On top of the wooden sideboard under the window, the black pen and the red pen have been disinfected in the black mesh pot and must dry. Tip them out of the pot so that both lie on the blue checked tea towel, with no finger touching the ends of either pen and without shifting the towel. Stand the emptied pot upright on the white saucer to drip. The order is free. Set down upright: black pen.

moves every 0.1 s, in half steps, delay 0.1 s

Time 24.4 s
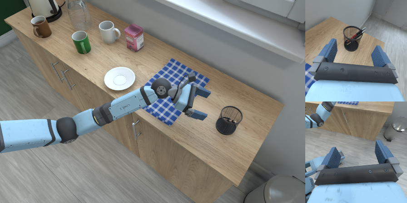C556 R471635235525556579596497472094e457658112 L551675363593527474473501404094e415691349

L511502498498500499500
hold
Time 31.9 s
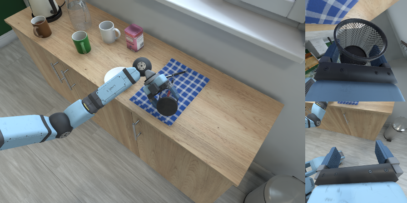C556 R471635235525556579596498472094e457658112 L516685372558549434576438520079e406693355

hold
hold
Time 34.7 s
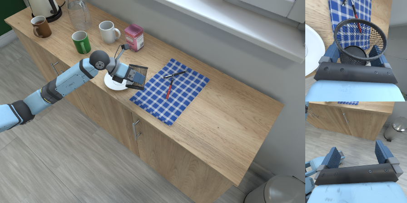C556 R471635235525556579596498472094e457658112 L483682405577563503548444433079e363694371

L456500540535502489500
L458502541534502490500
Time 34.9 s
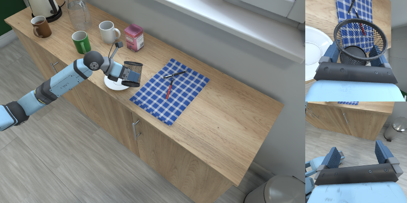C556 R471635235525556579596498472094e457658112 L478682409580559510545451425079e357694371

L458504541534502490500
L459504539535502489500
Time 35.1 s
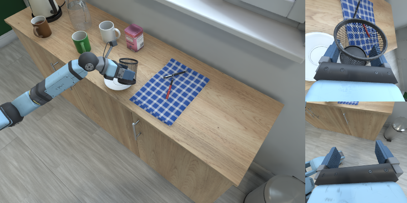C556 R471635235525556579596498472094e457658112 L473682414582554517543460419079e351694370

L461506536534502488500
L466510532534502488500
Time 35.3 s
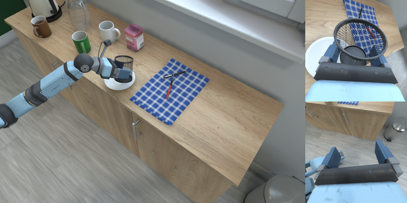C556 R471635235525556579596498472094e457658112 L468683418585548523540470414079e345695368

L473516527535502489500
L476518522534502490500
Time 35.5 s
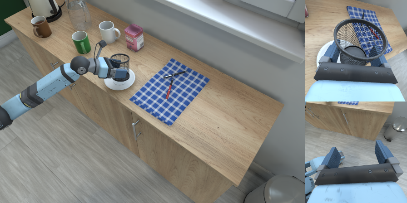C556 R471635235525556579596498472094e457658112 L465684421587540528538480410079e340695366

L483520517532502491500
L489520512526502492500
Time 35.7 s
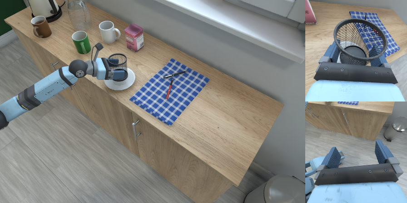C556 R471635235525556579596498472094e457658112 L463686424589533532537490408079e336696364

L494520505516502495500
L497516500510502497500
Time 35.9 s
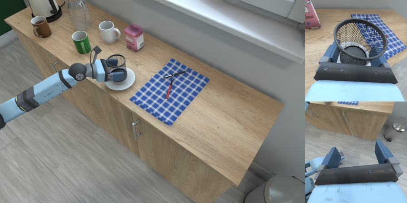C556 R471635235525556579596498472094e457658112 L462689425590528534536498407079e334696363

L498510499
hold
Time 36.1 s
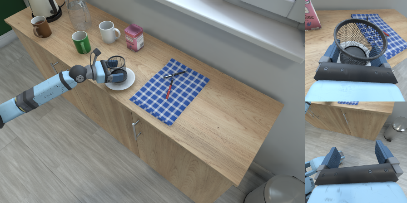C556 R471635235525556579596498472094e457658112 L461691425590526534536500407079e332695363

hold
hold
L499510504
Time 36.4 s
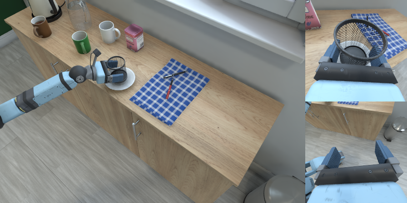C556 R471635235525556579596498472094e457658112 L461691425590526534536500407079e332695363

L500522507501498498500
L499524504
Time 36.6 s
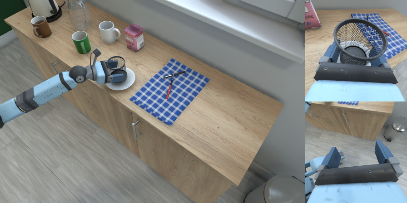C556 R471635235525556579596498472094e457658112 L461692425590526534536500407079e332695363

L500518500
L500514500
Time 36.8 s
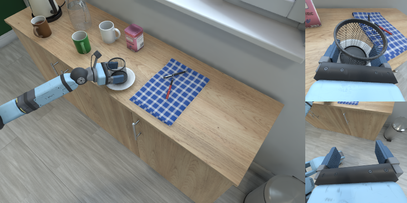C556 R471635235525556579596498472094e457658112 L461694426590525535536500407079e332696362

L500510500500500500515
hold
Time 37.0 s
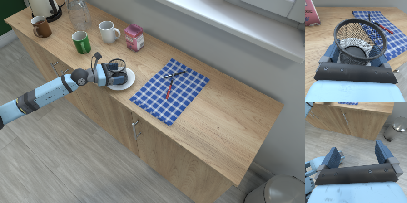C556 R471635235525556579596498472094e457658112 L461696426590526535536500407079e332696362

hold
L500502500
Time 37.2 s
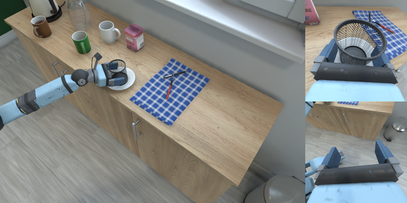C556 R471635235525556579596497472094e457658112 L461697426590525535536500407094e332696362

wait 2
L480496493
L459490485
